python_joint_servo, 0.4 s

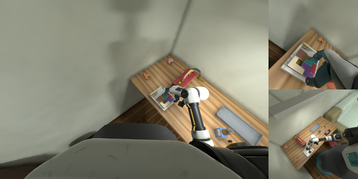R joints -6 20 111 40 -72 -33, 390 -254 867, 0 -2 -100, 77 64 -1, 59, tips 15 10 124, 23 84 125, 6 84 125, -10 41 66, -22 40 59. Torso joints 458. Base. Camera 57 -2 1544, 50 2 -86, 3 -100 0
arm.servo_j([-0.107, 0.356, 1.942, 0.690, -1.263, -0.576])
arm.gripper.move(0.059)
arm.move_thumb(0.015, 0.010, 0.124)
arm.move_index(0.023, 0.084, 0.125)
arm.move_middle(0.006, 0.084, 0.125)
arm.move_ring(-0.010, 0.041, 0.066)
arm.move_little(-0.022, 0.040, 0.059)
torso.move(0.458)
base.move(0.000, 0.000, 0.000)

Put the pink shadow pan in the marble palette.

arm.servo_j([-0.057, 0.539, 2.196, 0.813, -1.432, -0.313])
arm.gripper.move(0.080)
arm.move_thumb(0.015, -0.001, 0.124)
arm.move_index(0.023, 0.094, 0.125)
arm.move_middle(0.007, 0.095, 0.125)
arm.move_little(-0.021, 0.040, 0.059)
